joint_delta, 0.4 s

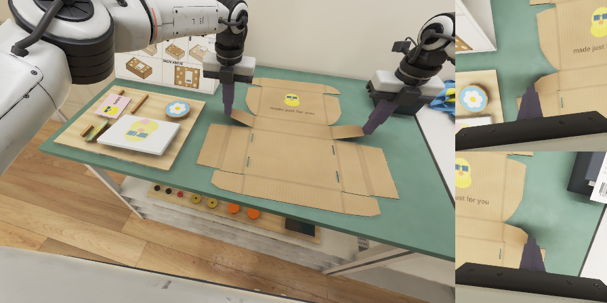R joints 90 37 -94 58 -89 87 -157, 600 -329 824, 1 -1 -100, -4 -100 1, 0. L joints 99 1 -120 40 -63 78 -148, 618 86 825, 2 1 -100, -4 -100 -1, 0. Torso joints 272. Base. Head 9 53. Camera 144 12 1234, 60 10 -79, 16 -99 0

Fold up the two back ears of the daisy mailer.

R514558528653490438600501 L572540489669496377609500 T499 B500500500
